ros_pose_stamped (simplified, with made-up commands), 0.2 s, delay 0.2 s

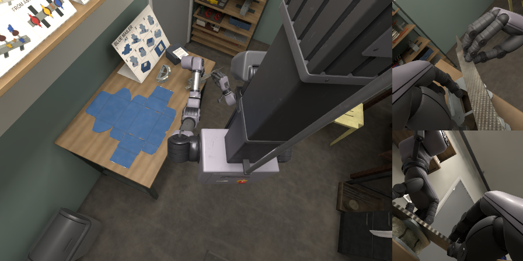R 694 -14 857, 77 64 -10, 7 7 100, 0, tips 15 39 124, 21 53 125, 5 54 125, -11 53 121, -29 50 109. L 680 92 855, 0 0 -100, -72 70 0, 47, tips 12 -1 126, 24 -83 127, 5 -44 73, -11 -40 64, -27 -38 58. Base. Camera -239 240 1940, 42 -10 -90, -3 -99 10
right_pose: {position: {x: 0.6945, y: -0.0140, z: 0.8565}, orientation: {x: 0.313, y: 0.671, z: 0.608, w: 0.287}}
right_gripper: {position: 0.0000}
right_thumb: {thumb_x: 0.0153, thumb_y: 0.0388, thumb_z: 0.1236}
right_index: {index_x: 0.0210, index_y: 0.0533, index_z: 0.1252}
right_middle: {middle_x: 0.0050, middle_y: 0.0536, middle_z: 0.1247}
right_ring: {ring_x: -0.0113, ring_y: 0.0530, ring_z: 0.1210}
right_little: {little_x: -0.0286, little_y: 0.0496, little_z: 0.1094}
left_pose: {position: {x: 0.6803, y: 0.0923, z: 0.8546}, orientation: {x: -0.390, y: 0.921, z: -0.001, w: 0.002}}
left_gripper: {position: 0.0468}
left_thumb: {thumb_x: 0.0125, thumb_y: -0.0013, thumb_z: 0.1257}
left_index: {index_x: 0.0237, index_y: -0.0829, index_z: 0.1274}
left_middle: {middle_x: 0.0050, middle_y: -0.0435, middle_z: 0.0727}
left_ring: {ring_x: -0.0114, ring_y: -0.0405, ring_z: 0.0643}
left_little: {little_x: -0.0272, little_y: -0.0381, little_z: 0.0584}
base: {forward: 0.0000, left: 0.0000, turn_left: 0.000}

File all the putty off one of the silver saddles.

right_pose: {position: {x: 0.6800, y: 0.0016, z: 0.8555}, orientation: {x: 0.315, y: 0.671, z: 0.608, w: 0.285}}
right_thumb: {thumb_x: 0.0221, thumb_y: 0.0756, thumb_z: 0.1027}
right_index: {index_x: 0.0190, index_y: 0.0332, index_z: 0.1149}
right_middle: {middle_x: 0.0050, middle_y: 0.0442, middle_z: 0.1197}
right_ring: {ring_x: -0.0112, ring_y: 0.0462, ring_z: 0.1180}
right_little: {little_x: -0.0288, little_y: 0.0500, little_z: 0.1094}
left_pose: {position: {x: 0.6770, y: 0.0914, z: 0.8467}, orientation: {x: -0.392, y: 0.920, z: -0.008, w: 0.001}}
left_gripper: {position: 0.0605}
left_thumb: {thumb_x: 0.0151, thumb_y: 0.0043, thumb_z: 0.1246}
left_index: {index_x: 0.0248, index_y: -0.0968, index_z: 0.1264}
left_middle: {middle_x: 0.0050, middle_y: -0.0435, middle_z: 0.0728}
left_ring: {ring_x: -0.0114, ring_y: -0.0404, ring_z: 0.0644}
left_little: {little_x: -0.0272, little_y: -0.0381, little_z: 0.0585}
